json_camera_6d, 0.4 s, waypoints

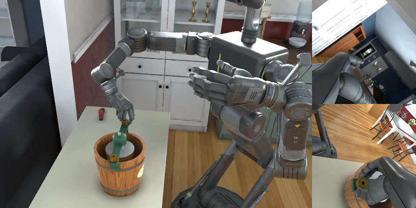R -135 70 1311, -4 86 51, 82 32 -48, 22, tips 16 28 124, 24 65 125, 7 66 126, -9 41 61, -21 40 55. L 127 -86 726, -73 -49 48, 64 -26 72, 96, tips 15 12 123, 21 -106 124, 4 -106 125, -13 -107 122, -28 -104 102. Base. Camera 964, 4 -87 -50
{"right": {"position": [-0.135, 0.070, 1.311], "rotation": [0.571, -0.396, 0.719, 0.820, 0.320, -0.475], "gripper": 0.022, "thumb": [0.016, 0.028, 0.124], "index": [0.024, 0.065, 0.125], "middle": [0.007, 0.066, 0.126], "ring": [-0.009, 0.041, 0.061], "little": [-0.021, 0.040, 0.055]}, "left": {"position": [0.127, -0.086, 0.726], "rotation": [0.227, -0.831, -0.509, 0.645, -0.263, 0.718], "gripper": 0.096, "thumb": [0.015, 0.012, 0.123], "index": [0.021, -0.106, 0.124], "middle": [0.004, -0.106, 0.125], "ring": [-0.013, -0.107, 0.122], "little": [-0.028, -0.104, 0.102]}, "base": [0.000, 0.000, 0.000]}

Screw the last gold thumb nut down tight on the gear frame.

{"right": {"position": [-0.136, 0.070, 1.311], "rotation": [0.984, -0.058, 0.171, 0.177, 0.501, -0.847], "gripper": 0.007, "thumb": [0.016, 0.036, 0.122], "index": [0.023, 0.058, 0.123], "middle": [0.006, 0.058, 0.123], "ring": [-0.010, 0.042, 0.057], "little": [-0.021, 0.040, 0.052]}, "left": {"position": [0.127, -0.086, 0.726], "rotation": [0.226, -0.831, -0.508, 0.644, -0.264, 0.718], "gripper": 0.096, "thumb": [0.015, 0.012, 0.123], "index": [0.021, -0.106, 0.124], "middle": [0.004, -0.106, 0.125], "ring": [-0.013, -0.107, 0.122], "little": [-0.028, -0.104, 0.102]}, "base": [0.000, 0.000, 0.000]}
